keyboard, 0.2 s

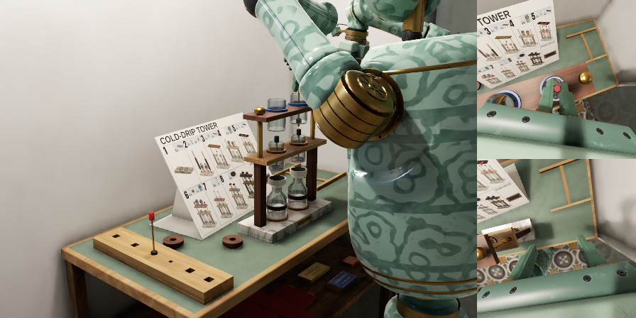R 335 185 1533, -14 98 11, 65 0 76, 71. L 164 179 1348, -16 86 49, 95 -1 33, 11. Base. Camera 564, 0 27 96, 100 2 0

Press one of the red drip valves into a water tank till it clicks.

L> f4 w1 x11
